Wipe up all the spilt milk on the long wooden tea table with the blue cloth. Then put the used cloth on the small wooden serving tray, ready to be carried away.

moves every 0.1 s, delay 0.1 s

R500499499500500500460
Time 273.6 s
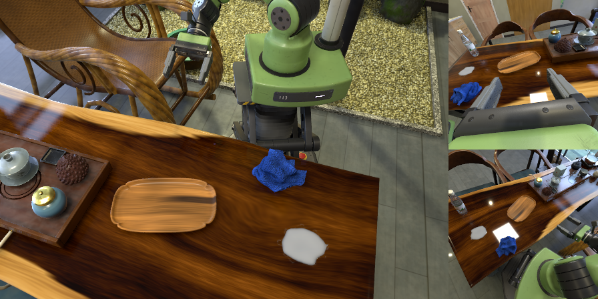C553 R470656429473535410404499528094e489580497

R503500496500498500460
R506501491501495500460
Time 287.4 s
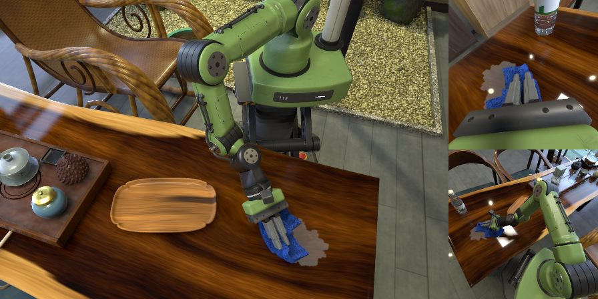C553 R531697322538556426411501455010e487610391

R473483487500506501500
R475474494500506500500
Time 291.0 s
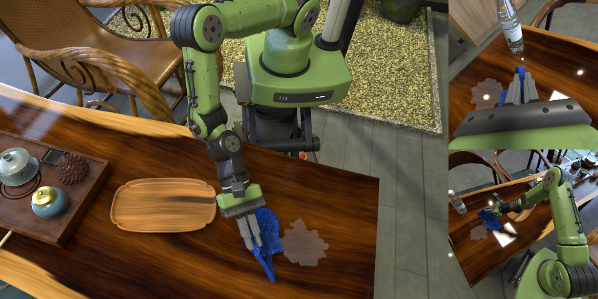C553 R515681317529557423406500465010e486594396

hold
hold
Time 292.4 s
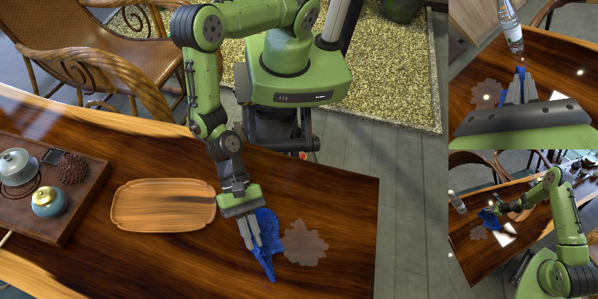C553 R515681317529557423406500465010e486594396

hold
hold
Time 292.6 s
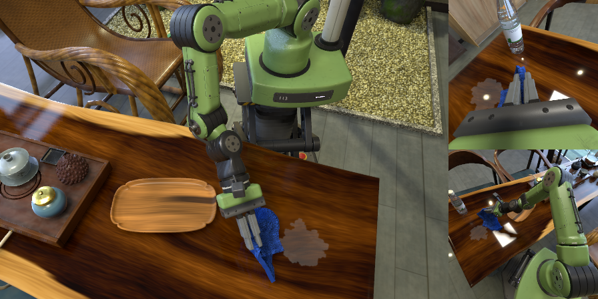C553 R515681317529557423406500465010e486594396

hold
hold
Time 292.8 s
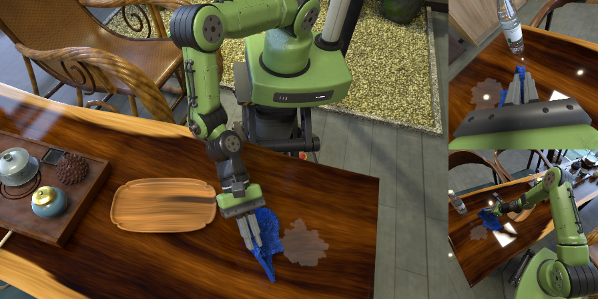C553 R515681317529557423406500465010e486594396

R494495504500503500500
R487492508500506500500
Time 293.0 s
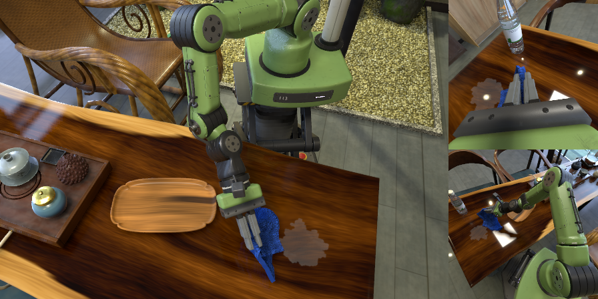C553 R514680318528557423406500467010e486594397

R479488512499508500500
R474486516499509500500
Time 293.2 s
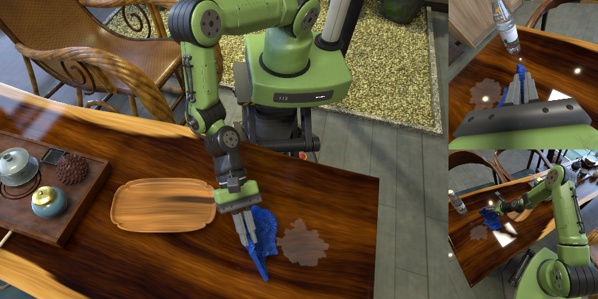C553 R510678320523556421404500472010e484591399

R467486520500512500500
R461487522500514500500
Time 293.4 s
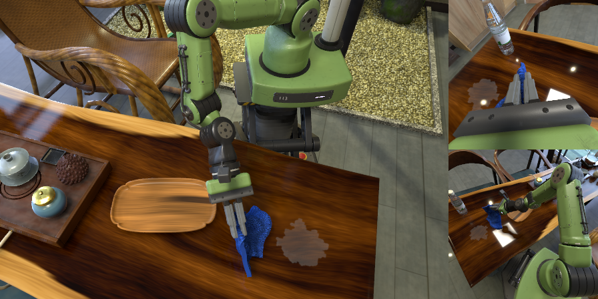C553 R503675325517556419402500480010e482588404

R458489524500514500500
R458492525500515500500
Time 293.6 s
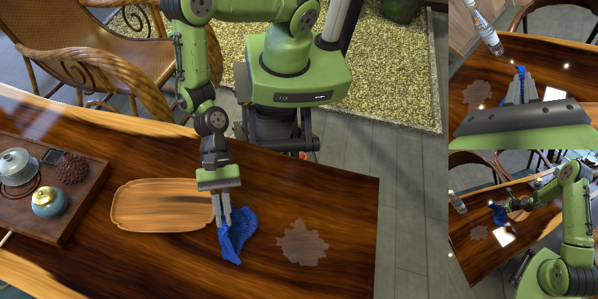C553 R493673330508556418400500490010e480585409

R458495525500515500500
R457497525500515501500
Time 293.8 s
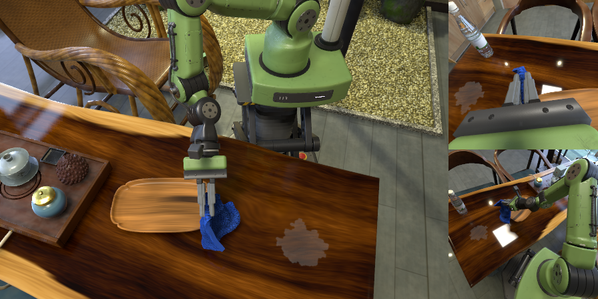C553 R484672335499556417400501501010e478583414

R457500526500515501500
R458502526499515500500
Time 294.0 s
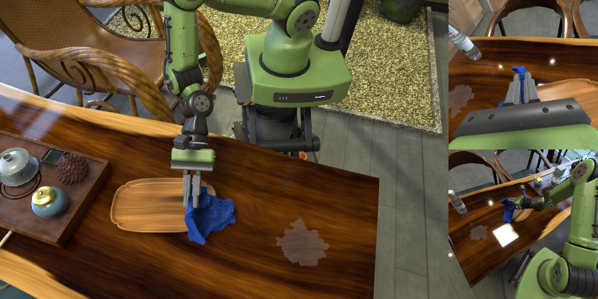C553 R474672340490556418401500512010e476582418

R462509524500514500500
R466516521500512500500
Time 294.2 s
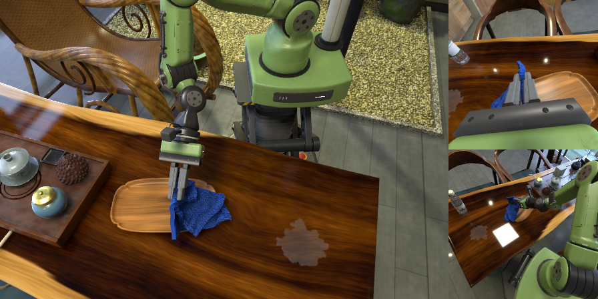C553 R466674346482556419403500522010e474584421

R473522516500510500500
R480526513500508501500
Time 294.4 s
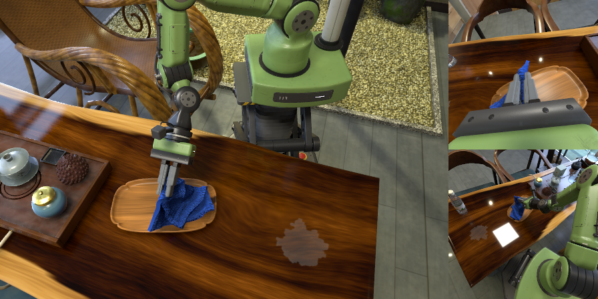C553 R459679349476556421404501529010e471589423

R487528509500506501500
R492526506500504500500
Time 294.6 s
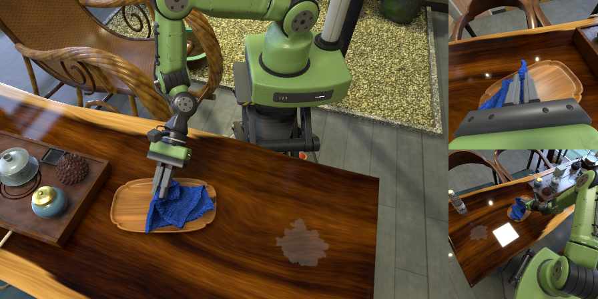C553 R456685351472556422406500533010e469595423

R496521504
R498514503
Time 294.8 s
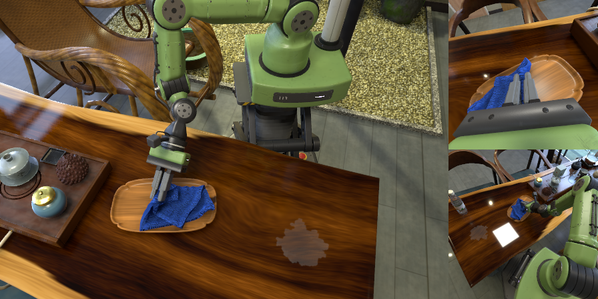C553 R455690352472556422406500534010e468600424

R499506502
hold
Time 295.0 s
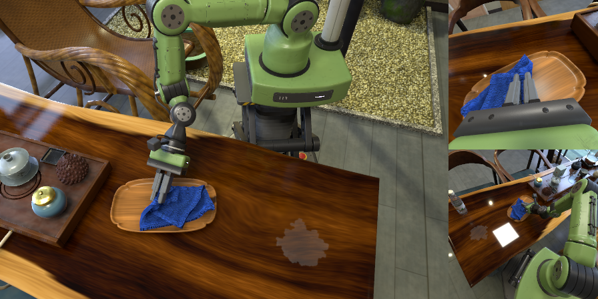C553 R455692352472556422406500534010e467602424

hold
R498498501500501500540
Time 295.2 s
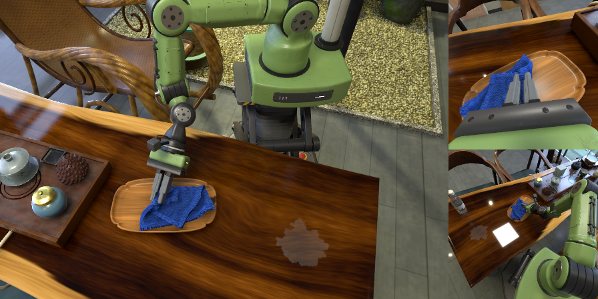C553 R455692352472556422406500534010e467602424

R496497500500501500540
R494497500500500500540
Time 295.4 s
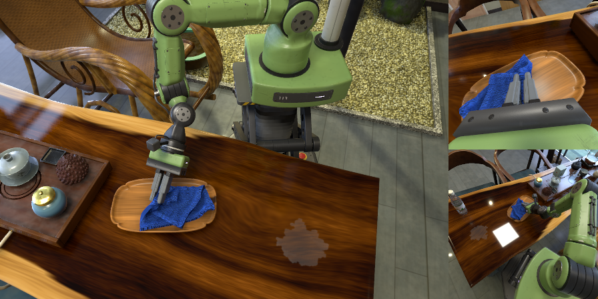C553 R454692352471556423406500535016e468602424

R495496501500500500540
R497490503500501501540
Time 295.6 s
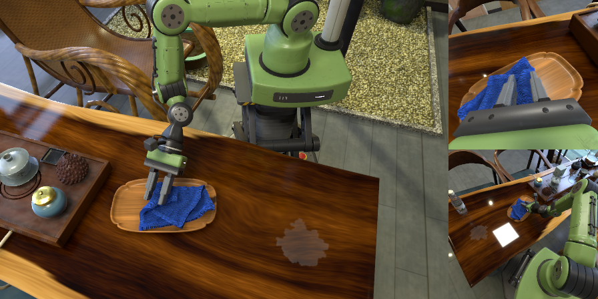C553 R452692352472557423406500535045e468601424

R501483505499500501536
R504475508499500500500
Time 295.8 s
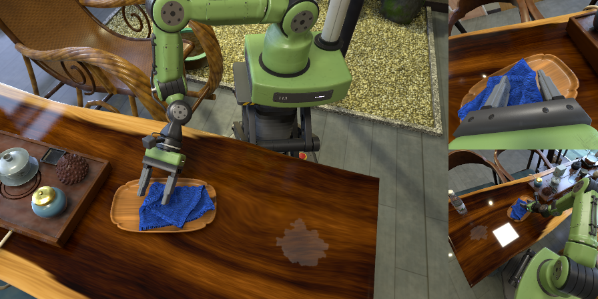C553 R452688353471556422406500535073e468598425

R505469511
R506464516
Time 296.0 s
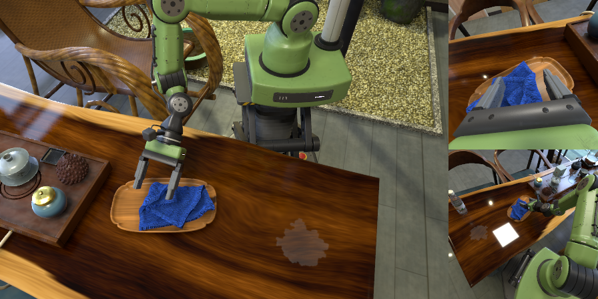C553 R453682355471556422406500535081e469592427

R508463520
R508466520
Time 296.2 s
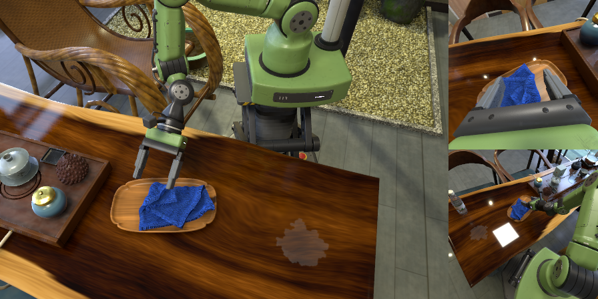C553 R455674360471556422406500535081e471584431

R507472518
R506480514
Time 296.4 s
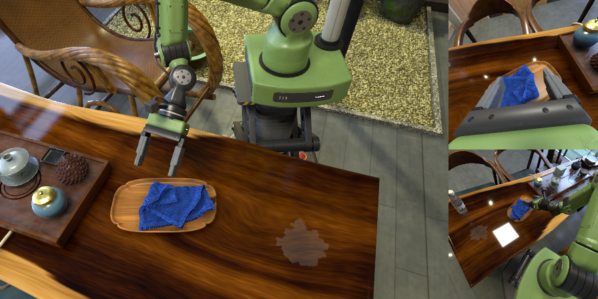C553 R456667364471556422406500535081e473577435

R504486509
R502492504
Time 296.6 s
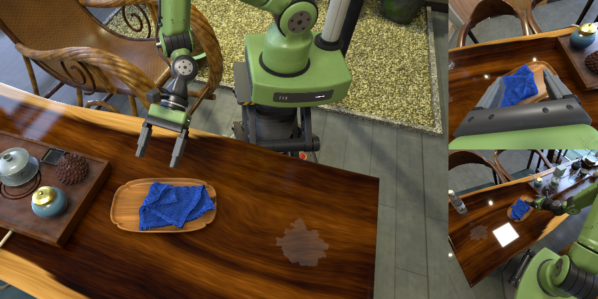C553 R457664366471556422406500535081e475574436

R501497501
hold
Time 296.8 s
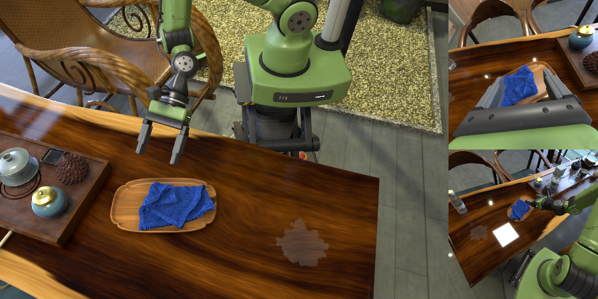C553 R457664366471556422406500535081e475574437

hold
hold
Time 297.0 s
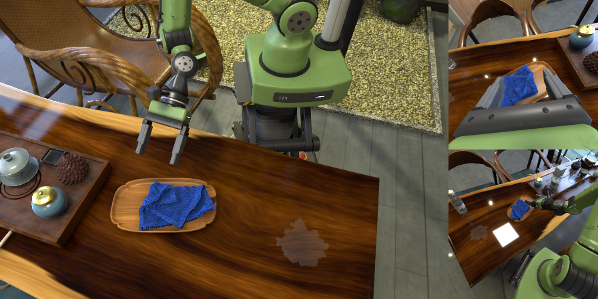C553 R457664366471556422406500535081e475574437

hold
hold
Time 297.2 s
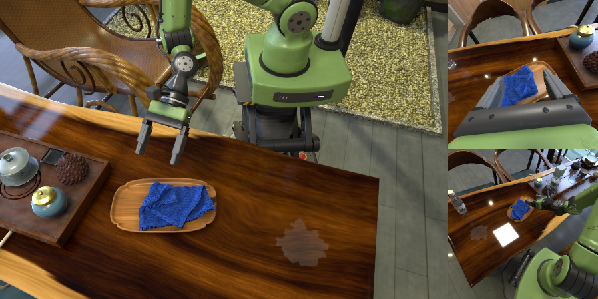C553 R457664366471556422406500535081e475574437

hold
hold
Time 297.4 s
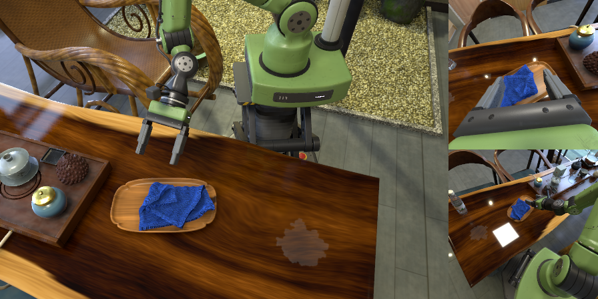C553 R457664366471556422406500535081e475574437

hold
hold
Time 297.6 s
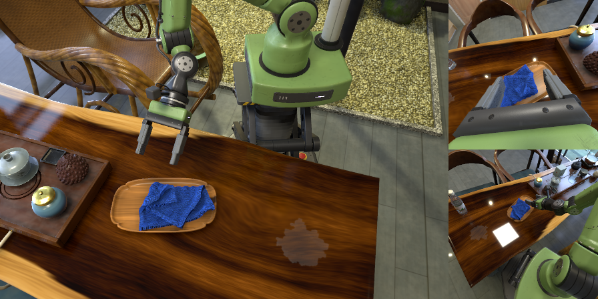C553 R457664366471556422406500535081e475574437

hold
hold
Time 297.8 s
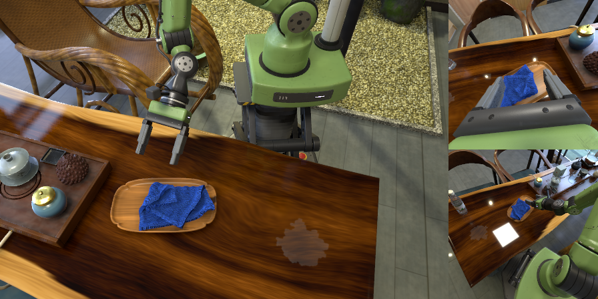C553 R457664366471556422406500535081e475574437

hold
hold
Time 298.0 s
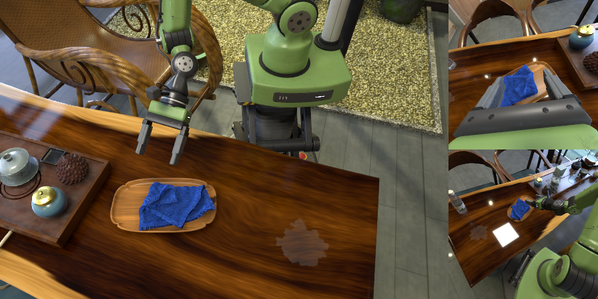C553 R457664366471556422406500535081e475574437

hold
hold
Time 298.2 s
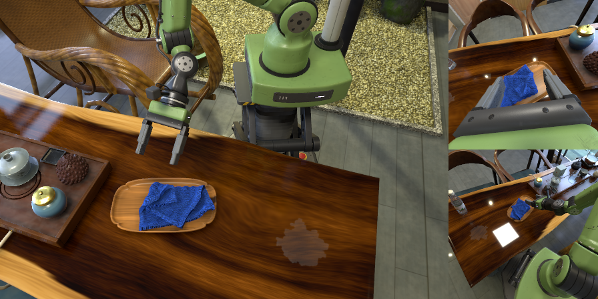C553 R457664366471556422406500535081e475574437

done
